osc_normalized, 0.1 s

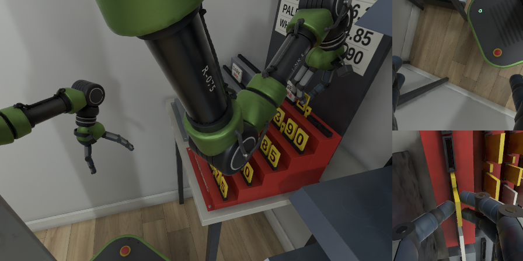R 548 -340 237, -4 12 -99, -74 66 11, 5, tips 0 -12 145, 12 10 146, -12 10 146. L 241 164 -28, 14 -44 -89, -83 43 -34, 126, tips 0 75 145, 12 -74 147, -12 -74 147. Base. Camera -69 -391 549, 65 43 -62, 55 -83 1

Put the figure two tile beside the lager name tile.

[0.000, 0.000, 0.000, 0.000, 0.000, 0.000, 0.85, 0.000, 0.000, 0.000, 0.000, 0.008, 0.000, 0.000, 0.006, 0.000, 0.000, 0.000, 0.000, 0.000, 0.000, 0.000, -1.00, 0.000, 0.000, 0.000, 0.000, 0.000, 0.000, 0.000, 0.000, 0.000, 0.000, 0.000, 0.000]
